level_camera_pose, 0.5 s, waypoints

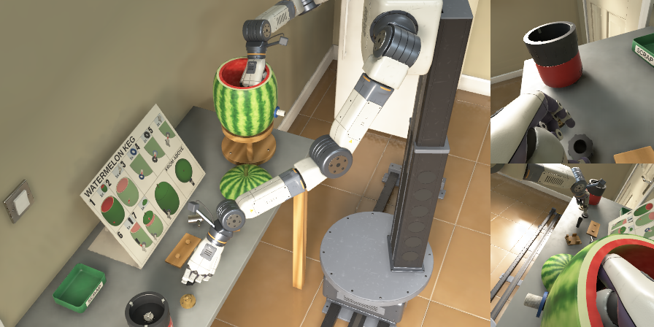R 2 1361 1652, 30 95 -9, -49 7 -87, 0, tips 6 37 123, 18 51 125, 6 45 63, -10 43 56, -21 42 51. L -232 1553 1129, -40 91 15, 36 0 93, 28, tips 15 -17 124, 15 -76 125, 6 -43 74, -10 -40 66, -22 -39 60. Base. Camera 1593, -3 70 71, 100 5 0
R500840663530595491451507413000t500500500i500500500m500500500r500500500l500500500 L442888532460591515536500593028t500500500i500500500m500500500r500500500l500500500 B500500500

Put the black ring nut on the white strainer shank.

Rt504518493i502485494r499500500 L442891532461591515536500593028t499500500m500500499l501500499
